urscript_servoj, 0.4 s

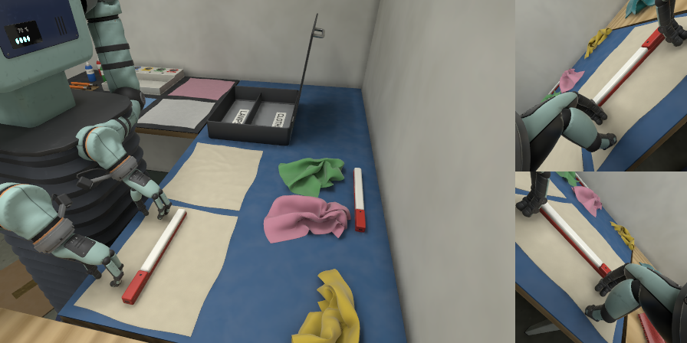R joints -5 55 -45 123 14 -66 84, 282 -251 16, 0 0 -100, 100 4 0, 27, tips 13 19 105, 17 59 106, 4 59 105. L joints 9 -1 -65 95 4 -103 102, 277 -69 17, 0 0 -100, -100 -4 0, 26, tips 13 -20 104, 18 -58 105, 4 -59 106. Torso joints 355. Base. Camera 662 -528 527, -21 79 -58, 97 25 0
servoj([-0.0896, 0.9592, -0.7926, 2.1543, 0.2357, -1.1442, 1.4596]) # right
rq_move(170) # right
set_thumb([0.013, 0.019, 0.105]) # right
set_index([0.017, 0.059, 0.106]) # right
set_middle([0.004, 0.059, 0.105]) # right
servoj([0.1610, -0.0186, -1.1314, 1.6570, 0.0618, -1.8039, 1.7732]) # left
rq_move(173) # left
set_thumb([0.013, -0.020, 0.104]) # left
set_index([0.018, -0.058, 0.105]) # left
set_middle([0.004, -0.059, 0.106]) # left
set_torso([0.355])
set_base([0.000, 0.000, 0.0000])

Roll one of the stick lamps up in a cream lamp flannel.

servoj([-0.0889, 0.9561, -0.7937, 2.1500, 0.2330, -1.1426, 1.4585]) # right
rq_move(171) # right
set_index([0.018, 0.059, 0.106]) # right
servoj([0.1626, -0.0158, -1.1347, 1.6458, 0.0575, -1.7910, 1.7770]) # left
set_thumb([0.012, -0.020, 0.105]) # left
